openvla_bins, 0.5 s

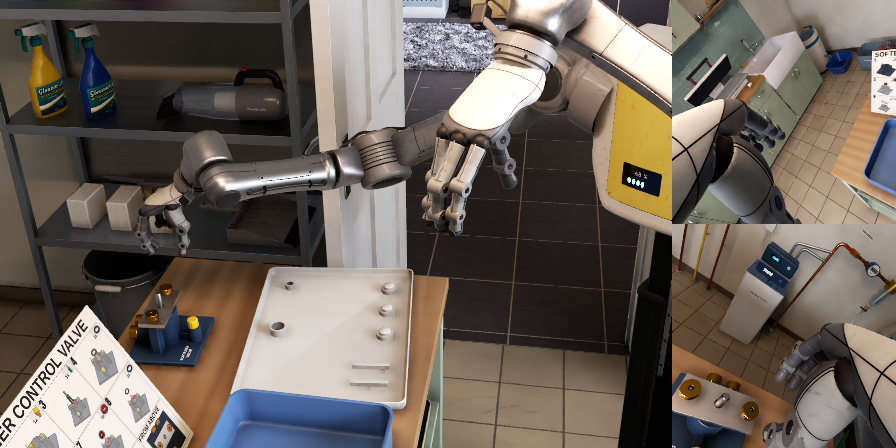R -330 47 1762, 5 86 50, -94 -13 31, 46, tips 13 20 134, 26 82 135, 6 82 136, -11 44 71. L 147 -31 982, 6 87 50, 70 -39 60, 104, tips 9 10 133, 25 -112 135, 7 -113 135, -11 -113 131. Base. Camera 1096, -5 -87 -50

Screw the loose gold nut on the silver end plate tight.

133 117 120 128 112 120 113 128 128 128 128 128 128 128 128 128 128 128 128 128 128 128 128 128 128 255 128 128 128 128 128 128 128 128 128 128 128 128 128 128 128
